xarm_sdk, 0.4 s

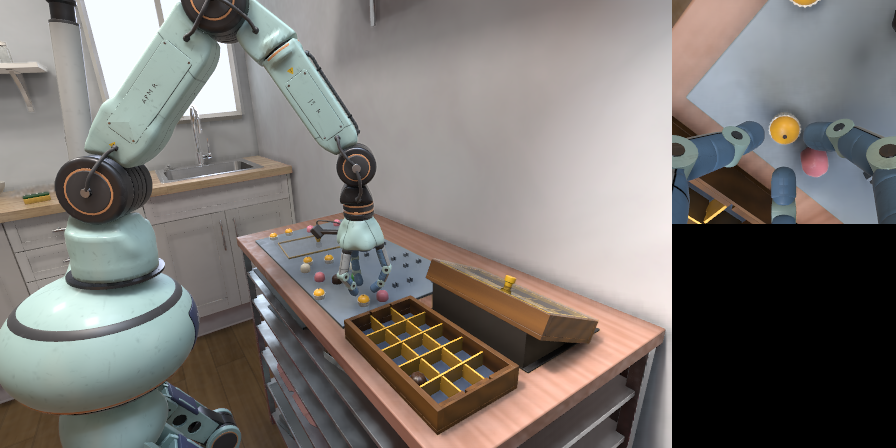R 385 -201 55, -1 0 -100, 97 26 -1, 31, tips 0 -24 147, 20 12 146, -21 12 147. Base. Camera 28 -789 425, 44 84 -32, 87 -48 -8
arm.set_servo_cartesian([384.8, -200.9, 54.8, -179.5, -0.2, 105.0])
arm.set_gripper_position(188)
arm.move_thumb(0.0, -23.8, 146.8)
arm.move_index(20.1, 12.2, 146.3)
arm.move_middle(-20.7, 11.8, 146.6)
base.move(0.0, 0.0, 0.0)

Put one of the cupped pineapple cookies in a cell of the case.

arm.set_servo_cartesian([385.8, -200.8, 38.5, -179.5, -0.2, 104.5])
arm.set_gripper_position(187)
arm.move_thumb(0.0, -24.0, 147.5)
arm.move_index(19.7, 12.0, 146.4)
arm.move_middle(-21.0, 11.5, 146.6)
